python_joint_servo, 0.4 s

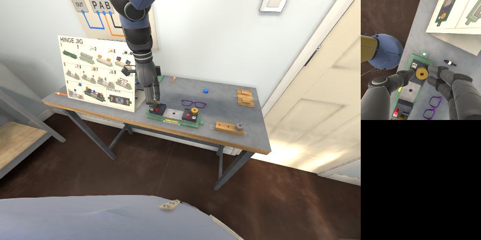R joints 149 -13 -116 110 -31 40 -163, 472 299 81, 1 -1 -100, 91 42 1, 30, tips 0 -27 177, 15 26 178, -15 26 178. Torso joints 462. Base. Camera 127 29 426, 62 25 -75, 38 -93 0
arm.servo_j([2.603, -0.225, -2.024, 1.918, -0.543, 0.705, -2.853])
arm.gripper.move(0.030)
arm.move_thumb(0.000, -0.027, 0.177)
arm.move_index(0.015, 0.026, 0.178)
arm.move_middle(-0.015, 0.026, 0.178)
torso.move(0.462)
base.move(0.000, 0.000, 0.000)

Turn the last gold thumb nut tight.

arm.servo_j([2.598, -0.225, -2.021, 1.918, -0.548, 0.704, -2.832])
arm.gripper.move(0.016)
arm.move_thumb(0.000, -0.021, 0.177)
arm.move_index(0.015, 0.020, 0.178)
arm.move_middle(-0.015, 0.018, 0.178)
